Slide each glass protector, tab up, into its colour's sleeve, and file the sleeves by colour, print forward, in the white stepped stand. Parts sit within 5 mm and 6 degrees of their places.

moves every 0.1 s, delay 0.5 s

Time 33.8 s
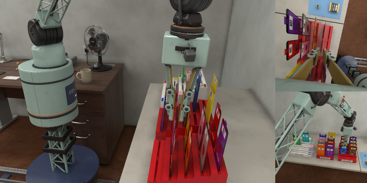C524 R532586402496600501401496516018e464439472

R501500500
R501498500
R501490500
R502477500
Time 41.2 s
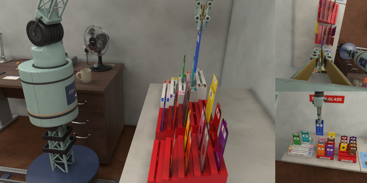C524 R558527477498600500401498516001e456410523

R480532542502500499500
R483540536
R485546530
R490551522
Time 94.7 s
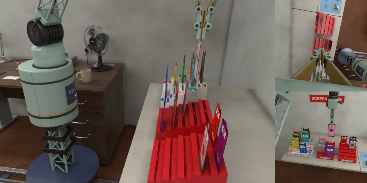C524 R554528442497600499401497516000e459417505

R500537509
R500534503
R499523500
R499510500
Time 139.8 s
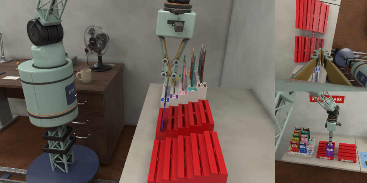C524 R529576440494600501402493516000e459421496

hold
hold
hold
R501510500
R501521500
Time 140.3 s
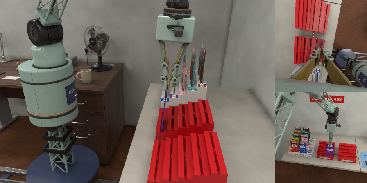C524 R529577440494600501402494516006e459421496

R501525499
R501519499500500499494
R500510500
R498504500
hold
R501500500
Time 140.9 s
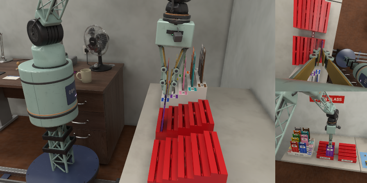C524 R529585440493600501402493516006e462424494

hold
hold
hold
hold
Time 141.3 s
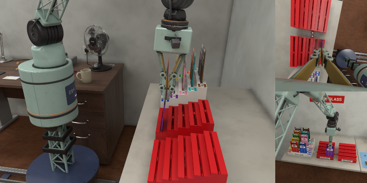C524 R528586440494600501402494516001e462424493

R502490500
R502477500
R503459500
R503451501
R505456509
R508465520500500499500
R511479536500500499500
R513489548500500499500
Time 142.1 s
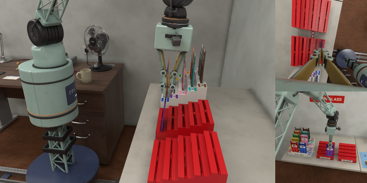C524 R529581440494600501401494516001e459421496

R515498556500500499500
R515501557501500498500
R514502558501500498500
R515502557501500498500
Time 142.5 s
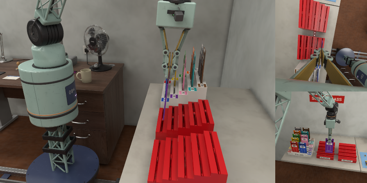C524 R532563448496600500401496516001e454414504

R515502558501500498500
R515503557502500498500
R514503558
R515504557502500499500
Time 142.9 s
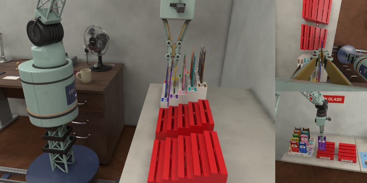C524 R538563471498600499401499516001e454410517

R513507552
R511510545
R508513531
R506513517
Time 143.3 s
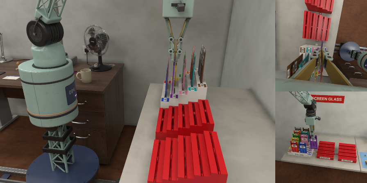C524 R544564495500600498401501517001e455408529

R502508506
hold
hold
hold
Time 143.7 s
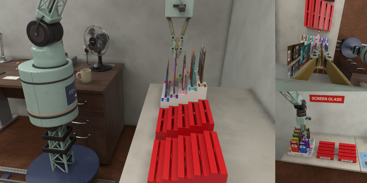C524 R548568514500600498401501517001e459409537

hold
hold
R501508500
R501516500
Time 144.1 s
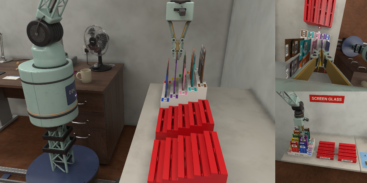C524 R549570516501600499401501516001e460409537

R501523500
R500524500
R500518500
R500511500500500499510
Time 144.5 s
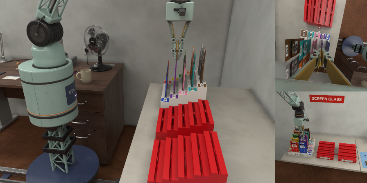C524 R549571516501600500401501516001e461410537

R500503500500500499509
R500501500
hold
hold
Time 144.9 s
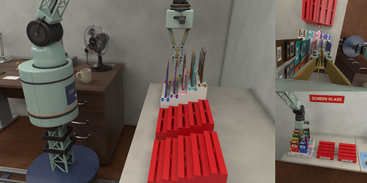C524 R549580515500600500401500516001e466413535

hold
hold
R500489500
R500477500
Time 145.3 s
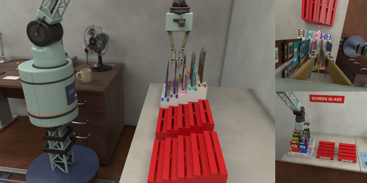C524 R549581516501600500401501516010e466413535

R499460500
R500449500
R500441500
R500442500500500501540
R501447500500500501540
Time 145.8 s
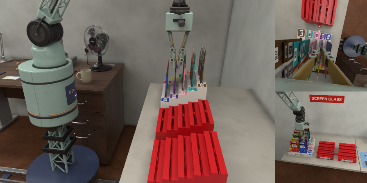C524 R549576516501600500401501516010e464412536

R501453500500500501540
R500464500500500501540
R500476500500500501540
R501489500501500501540
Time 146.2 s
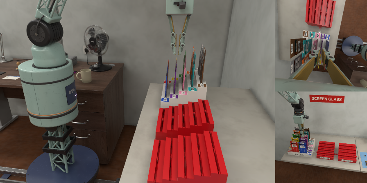C524 R549557516502600500401502516010e451404539

R500497500501500501540
R500501500500500500540
R500500500500500500540
R500499500500500500540
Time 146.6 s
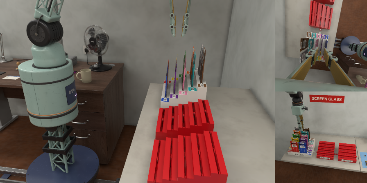C524 R549539516502600499401502516043e445401541

R501501499500500500540
R500501500500500500540
R500500500500500500540
hold
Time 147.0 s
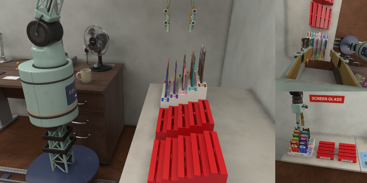C524 R549537516501600500401501516100e445401541

hold
hold
hold
hold
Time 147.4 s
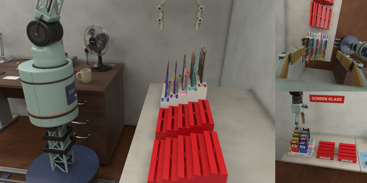C524 R549537515501600500401501516165e445401541

hold
hold
hold
hold
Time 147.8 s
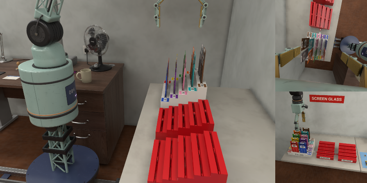C524 R549537515501600500401501516176e445401540

hold
hold
hold
hold
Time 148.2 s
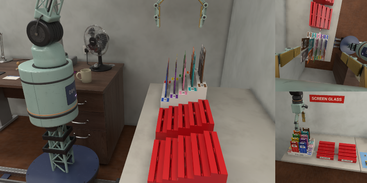C524 R549537515501600500401501516176e445401540

hold
hold
hold
hold
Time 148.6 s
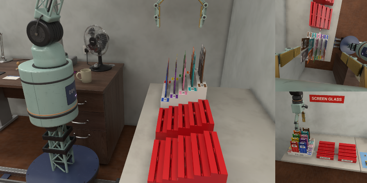C524 R549537515501600500401501516176e445401540

done
